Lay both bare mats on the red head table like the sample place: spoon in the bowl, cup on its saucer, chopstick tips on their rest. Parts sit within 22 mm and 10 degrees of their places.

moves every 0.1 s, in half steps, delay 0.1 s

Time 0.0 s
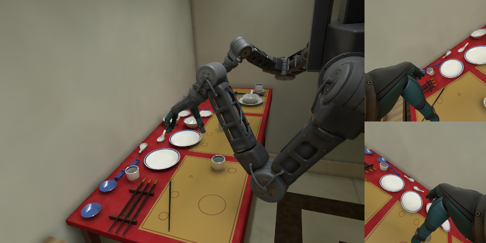C526 R527602523500600501408500538096t515488623i521606624m504606625r487607622e618594558 L487603438500600499593500463096t515512623i521394624m504394625r487393622e547627392

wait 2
Li501500500r500511501
Li502500500m501500500r500542494
Li502500500m502500500r502564467
Lr503552448
Lr502524455
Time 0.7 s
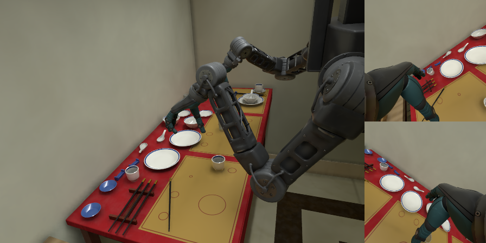C526 R527602523500600501408500538096t515488623i521606624m504606625r487607622e618594558 L487603438500600499593500463096t515512623i522395624m504394625r487422620e547627392

Lr501503476
Lr500500492
Lr500499496
B500497497
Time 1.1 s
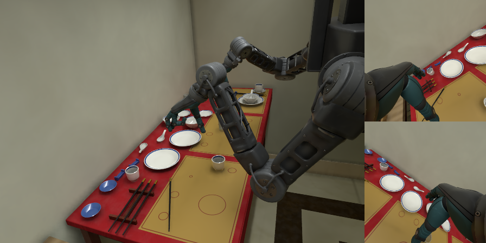C526 R527602523500600501408500538096t515488623i521606624m504606625r487607622e618594558 L487603438500600499593500463096t515512623i523394624m506394625r490460568e547627392

B500489490
B500478479
B500466468
B501455458
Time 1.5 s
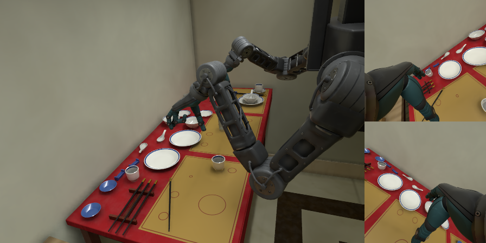C526 R530602528500600500409500540096t515488623i521606624m504606625r487607622e622595562 L489603444500600499592500461096t515512623i523394624m506394625r490459566e547627397

B503445450
B505438444
B508432439
B511429435
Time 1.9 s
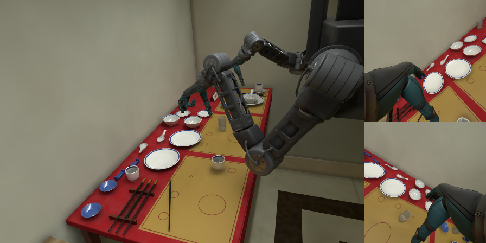C526 R552602557500600501415500552096t515488623i521606624m504606625r487607622e647594579 L500603480500600499586500449096t515512623i523394624m506394625r490459566e551627425

B514429433
B517431434
B520435438
B521441443
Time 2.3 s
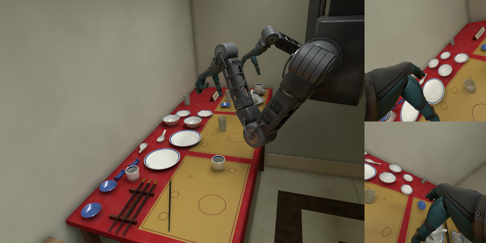C526 R580602591500600501424500565096t515488623i521606624m504606625r487607622e682594599 L516603523500600500577500436096t515512623i523394624m506394625r490459566e559627465

B520449449
B519458456
B516467466
B512478476
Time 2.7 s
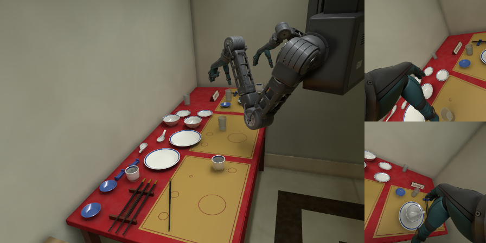C526 R608602621500600501435500576096t515488623i521606624m504606625r487607622e708594612 L535603564499600500566500425096t515512623i523394624m506394625r490459566e567627498

B506488488
hold
hold
hold
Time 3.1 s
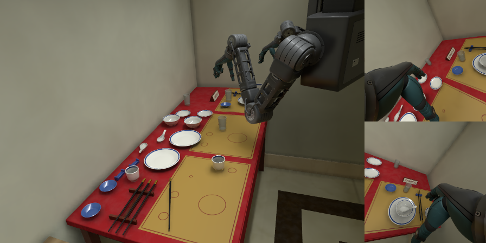C526 R619602631500600500440500580096t515488623i521606624m504606625r487607622e716594615 L543603578499600500562500421096t515512623i523394624m506394625r490459566e570627508

hold
hold
hold
hold
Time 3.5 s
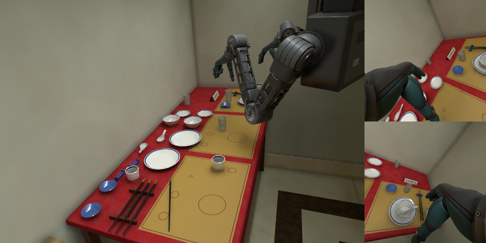C526 R619602630500600501439500580096t515488623i521606624m504606625r487607622e715594615 L542603578499600500562500421096t515512623i523394624m506394625r490459566e570627507

hold
hold
hold
L498502499
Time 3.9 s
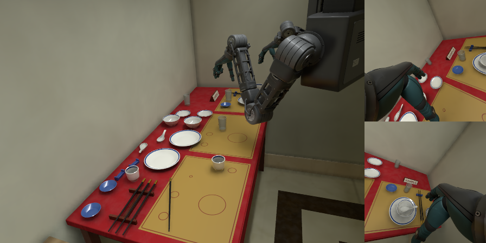C526 R619602630500600501439500580096t515488623i521606624m504606625r487607622e715594615 L542603578499600500562500421096t515512623i523394624m506394625r490459566e570627507

L491506496
L482514495e484504480
L474522491499498502500e472506468
L465528485e465506458
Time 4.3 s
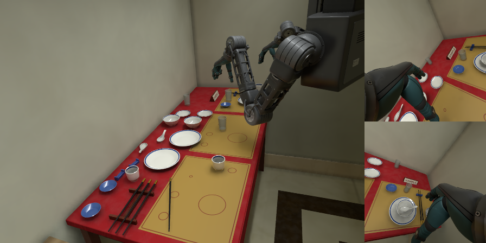C526 R619602631500600501439500580096t515488623i521606624m504606625r487607622e715594615 L540605577499600500562500421096t515512623i523394624m506394625r490459566e569627506

L457532481499496502500e463506450
L450536477499496502500e456502442
L442538473499496502500e451500431
L438538466499496502500e446496422
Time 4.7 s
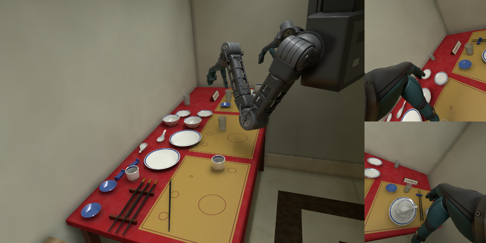C526 R619602631500600501439500580096t515488623i521606624m504606625r487607622e715594615 L531612573497600498563500423096t515512623i523394624m506394625r490459566e561628496

L435538460499496502500e444490414
L434536457499496502500e443482410
L432532453501496502500e442474406
L433528448500496500500e443464404
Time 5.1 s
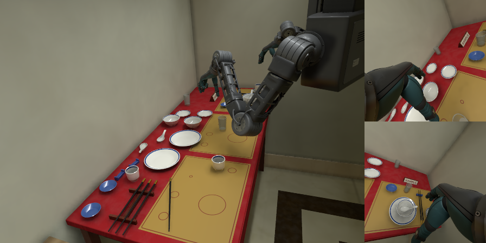C526 R619602630500600500439500580096t515488623i521606624m504606625r487607622e715594615 L518619565496600497565501424096t515512623i523394624m506394625r490459566e550626480

L435522446500494500500e445456403
L438514445500494500500e448446407
L441506448e452440412
L446500449501496498500e455434417
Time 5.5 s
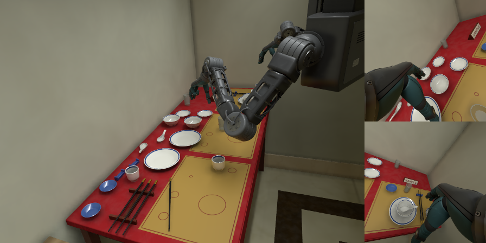C526 R619602630500600500439500580096t515488623i521606624m504606625r487607622e715595615 L505623554496600497568501427096t515512623i523394624m506394625r490459566e539618461

L451494452501494498500e460428424
L456488456501494498500e464426433
L462484463501496498500e469426442
L468482468503496497500e474428451
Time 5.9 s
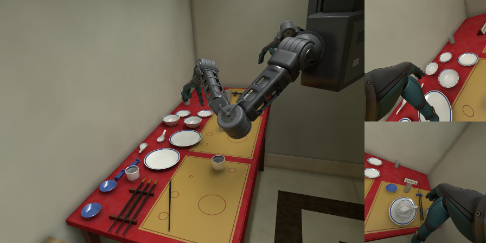C526 R619602630500600500439500580096t515488623i521606624m504606625r487607622e715594615 L496621545497600498570501429096t515512623i523394624m506394625r490459566e531604446

L473482472e480434458
L479480477501496498500e482440468
L483482484501498498500e485446475
L487484489501498498500e488456480
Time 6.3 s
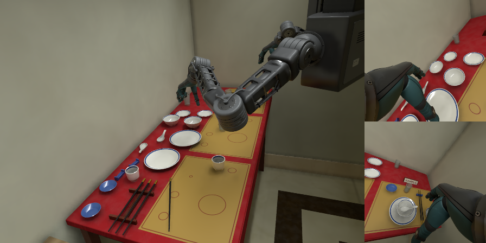C526 R619602630500600500439500580096t515488623i521606624m504606625r487607622e715594615 L491617540499600499572500431096t515512623i523394624m506394625r490459566e526590437

L491486490e494466485
L494490493e496478493
Le498488494
hold
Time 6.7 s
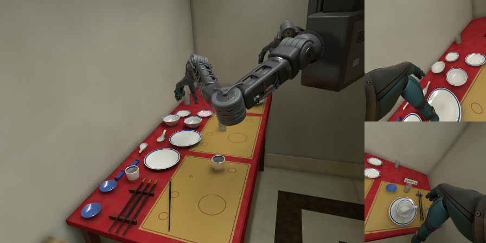C526 R619602630500600500439500580096t515488623i521606624m504606625r487607622e715594615 L489615539500600500572500431096t515512623i523394624m506394625r490459566e524583434

hold
hold
R500508500e500508500 L500508500e500508500
R500522500e500522500 L500522500e500522500
R500538500e500538500 L500538500e500538500
